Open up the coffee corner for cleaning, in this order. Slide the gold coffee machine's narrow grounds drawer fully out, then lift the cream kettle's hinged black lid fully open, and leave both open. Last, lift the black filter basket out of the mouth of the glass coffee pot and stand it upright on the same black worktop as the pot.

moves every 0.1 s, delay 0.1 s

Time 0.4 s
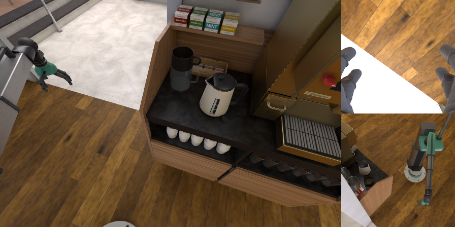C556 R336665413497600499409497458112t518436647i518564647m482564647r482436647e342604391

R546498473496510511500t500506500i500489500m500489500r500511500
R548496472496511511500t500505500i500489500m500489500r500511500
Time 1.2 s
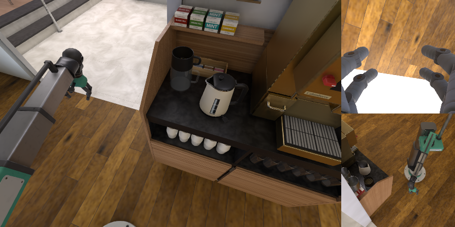C556 R377661390464593494407463491069t518453647i518538647m482538647r482462647e395604370

R549492474498511510500t500509500i500488500m500488500r500512500
R549491475498511510500t500511500i500488500m500488500r500512500
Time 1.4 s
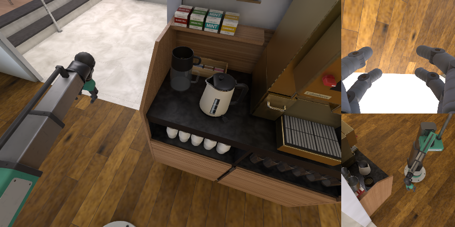C556 R388659384456590497410456500057t518459647i518531647m482531647r482469647e409604363

R549490476499512509500t500512500i500494500m500494500r500506500
R549491476499512509500t500512500i500495500m500495500r500505500
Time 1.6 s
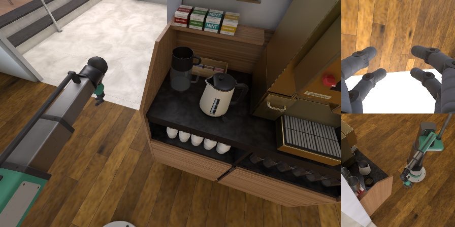C556 R399656379449586500414449508043t518465647i518525647m482525647r482475647e422604356

R550491477500512508500t500509500i500499500m500499500r500501500
R550491478500512508500t500508497i500485495m500485495r500515495
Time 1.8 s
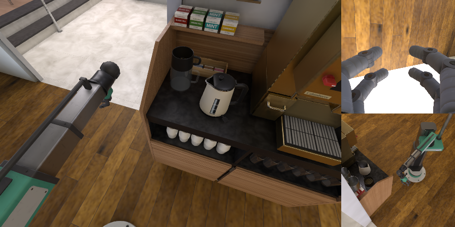C556 R410654374443582504419443517034t518473647i518523647m482523647r482477647e434604349

R550491479500513508500t500504500i500499500m500499500r500501500
R551491481501513507500t500507498i500490497m500490497r500510497
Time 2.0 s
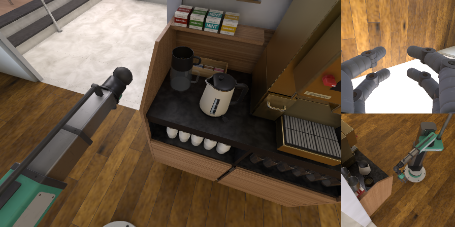C556 R421652369439579510425439524023t518477645i518517645m482517645r482483645e446604342

R551491482502513506500t500515496i500482493m500482493r500518493
R551492483502513506500t500501500i500499500m500499500r500501500
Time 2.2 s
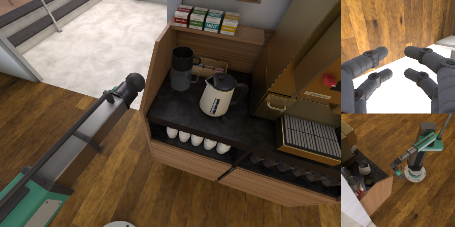C556 R433650365436575518431434531018t518481645i518515645m482515645r482485645e458604334

R552493484502513505500t500496502i500510503m500510503r500490503
R553493485502514504500
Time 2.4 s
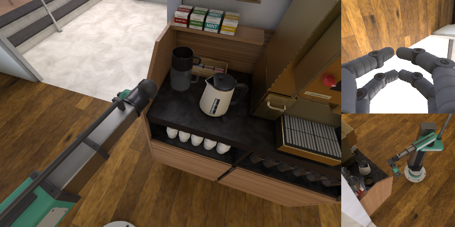C556 R444648362435572525438431536006t518485644i518508643m482509643r482491643e468604327

R552494486502514504500
R552494487502514504500
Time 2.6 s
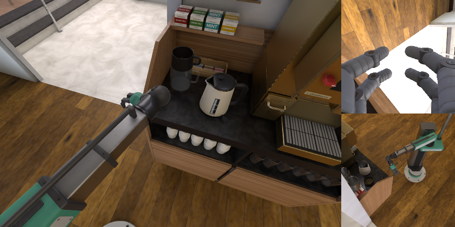C556 R456646359436569533444428542023t518480646i518519646m482519646r482481646e478604320

R553495488502514503500i500501500m500501500r500499500
R553496489502514502500
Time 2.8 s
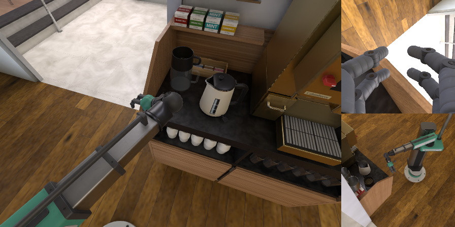C556 R468645357438567541451426546025t518479646i518521647m482521647r482479647e488604314

R553496490501513502500
R553496491501513502500
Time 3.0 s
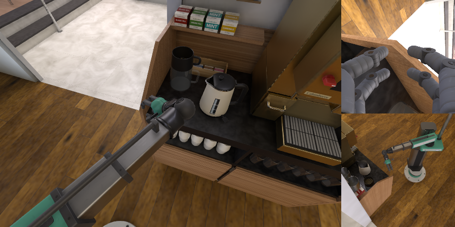C556 R480644354442565549458425550025t518479647i518521646m482521646r482479646e497604308

R553497492502514501500
R553497492502514500500
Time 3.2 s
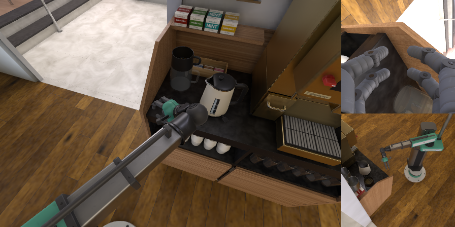C556 R492643353446564555464423554025t518479647i518521646m482521646r482479646e505604303

R553498492502514500500
R553498493501514500500
